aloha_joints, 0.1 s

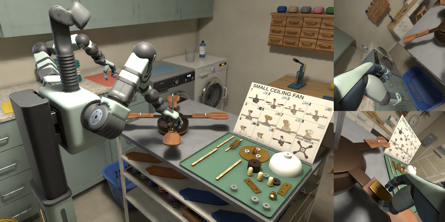R joints 138 -4 37 117 57 -5 61, 476 -135 109, 4 3 -100, 69 -73 1, 33, tips 13 18 104, 20 62 106, 6 64 105, -8 35 49. L joints 170 62 44 123 79 -9 -28, 426 331 282, 0 0 -100, -99 -17 0, 48, tips 13 -9 104, 17 -70 106, 4 -70 105, -10 -71 103. Torso joints 728. Base. Camera -313 -928 712, 62 66 -42, 72 -69 -1
[2.966, 1.080, 0.761, 2.150, 1.372, -0.150, -0.489, 0.60, 0.013, -0.009, 0.104, 0.017, -0.070, 0.106, 0.004, -0.070, 0.105, -0.010, -0.071, 0.103, 2.409, -0.071, 0.654, 2.038, 0.998, -0.081, 1.057, 0.41, 0.013, 0.018, 0.104, 0.020, 0.062, 0.106, 0.006, 0.064, 0.105, -0.008, 0.035, 0.049, 0.728, 0.000, 0.000, 0.000]

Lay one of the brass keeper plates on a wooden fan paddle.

[2.967, 1.081, 0.761, 2.151, 1.373, -0.150, -0.490, 0.60, 0.013, -0.009, 0.104, 0.018, -0.070, 0.105, 0.003, -0.070, 0.106, -0.010, -0.071, 0.103, 2.411, -0.072, 0.655, 2.039, 0.998, -0.082, 1.058, 0.48, 0.012, 0.012, 0.104, 0.020, 0.064, 0.106, 0.006, 0.064, 0.106, -0.008, 0.034, 0.054, 0.728, 0.000, 0.000, 0.000]
